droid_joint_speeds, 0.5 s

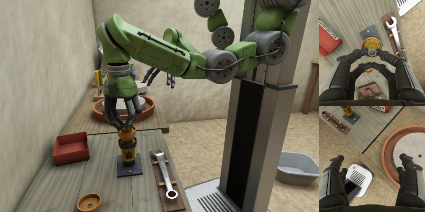R joints 32 -30 14 148 155 148 169, 328 -192 185, 46 34 -82, 50 -86 -9, 126, tips 18 -74 147, 18 74 147, -18 74 147, -18 -74 147. L joints -7 12 49 53 116 153 82, 571 138 163, 0 0 -100, -76 65 0, 14, tips 18 15 147, 18 -15 146, -18 -5 143, -18 6 143. Torso joints 747. Base. Camera 670 680 425, -35 -87 -36, -93 37 -1

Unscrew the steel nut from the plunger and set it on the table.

[0.00, 0.00, 0.00, 0.00, 0.00, -0.01, 0.01, 0.00, 0.000, 0.000, 0.000, 0.000, 0.000, 0.000, 0.000, 0.000, 0.000, 0.000, 0.000, 0.000, 0.00, -0.20, 0.19, 0.04, -0.05, 0.06, 1.99, 1.00, 0.000, 0.009, 0.005, 0.000, -0.012, 0.007, 0.000, -0.005, 0.004, 0.000, 0.007, 0.005, 0.001, 0.000, 0.000, 0.000]
